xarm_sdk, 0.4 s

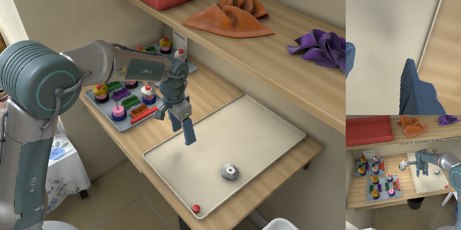R 571 108 93, 10 0 -99, 7 100 1, 63. Base. Camera 155 -412 816, 43 57 -70, 79 -61 -1
arm.set_servo_cartesian([571.0, 108.4, 92.7, 179.6, 6.0, 175.8])
arm.set_gripper_position(592)
base.move(0.0, 0.0, 0.0)

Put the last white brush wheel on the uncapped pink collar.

arm.set_servo_cartesian([607.4, 0.2, 81.9, 180.2, 8.9, 173.1])
